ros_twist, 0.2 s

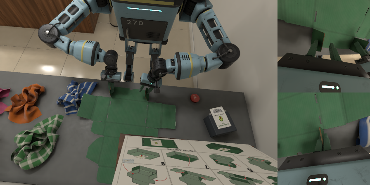R 439 -156 37, 49 -2 -87, -2 -100 1, 2. L 433 44 68, 15 -28 -95, -2 -96 28, 38. Base. Camera 858 29 896, -44 -2 -90, -10 99 3

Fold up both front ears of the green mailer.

right_twist: {linear: {x: 0.000, y: 0.000, z: 0.000}, angular: {x: 0.00, y: 0.00, z: 0.00}}
right_gripper: {position: 0.000}
left_twist: {linear: {x: -0.005, y: -0.079, z: -0.048}, angular: {x: -0.43, y: -0.23, z: 0.08}}
left_gripper: {position: 0.038}
cmd_vel: {linear: {x: 0.000, y: 0.000}, angular: {z: 0.00}}
